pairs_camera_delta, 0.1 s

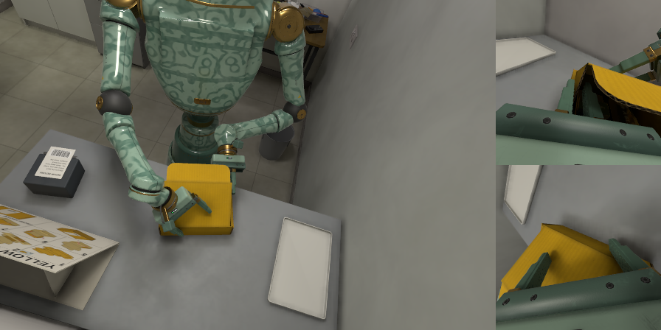R -165 171 841, 43 55 71, -77 64 -3, 100. L -61 85 909, 7 93 -37, -96 -4 -28, 15. Base. Camera 901, 19 -55 -82

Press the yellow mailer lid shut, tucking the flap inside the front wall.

R: position x=-1 y=+0 z=+3 rotation rx=-0.1 ry=-0.6 rz=+0.1 | L: position x=+2 y=-12 z=+6 rotation rx=-0.5 ry=+3.6 rz=+3.6 | base forward=+0 left=+0 turn_left=+0.0
